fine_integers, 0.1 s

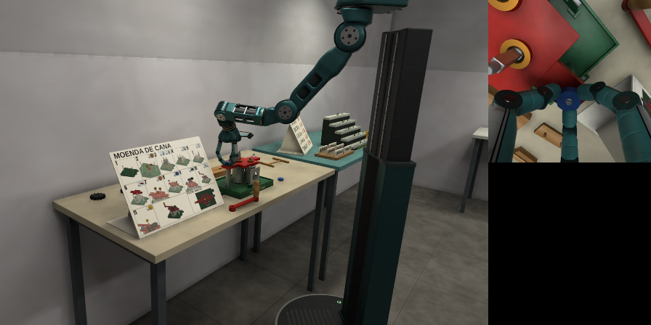R 488 -225 144, 1 0 -100, 44 90 1, 22, tips 0 -20 152, 16 9 152, -17 10 152. Base. Camera 508 1330 576, -5 -96 -27, -100 4 4
48757,-22545,14379,7015,30543,65,2203,0,-2029,15230,1583,914,15190,-1678,969,15203,0,0,0

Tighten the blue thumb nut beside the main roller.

48839,-22601,14470,14716,27753,74,711,0,954,13536,-1705,-979,12697,1622,-931,12609,3,1,2
